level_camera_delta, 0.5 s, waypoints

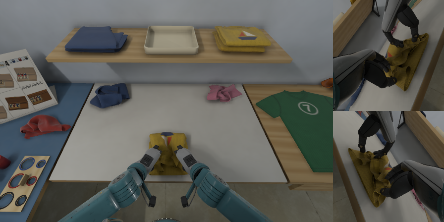R 66 615 257, 0 94 35, -47 -30 83, 27, tips 15 26 125, 21 68 125, 4 68 125. L -53 614 256, 0 94 34, -47 30 -83, 28, tips 15 -25 124, 21 -68 125, 4 -68 125. Base. Head 0 50. Camera 644, 0 76 65, 100 0 0

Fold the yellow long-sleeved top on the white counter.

R500494498500500500483t500510500i500493500m500491500 L500496500500500500485t500493500i500507500m500509500 E500499
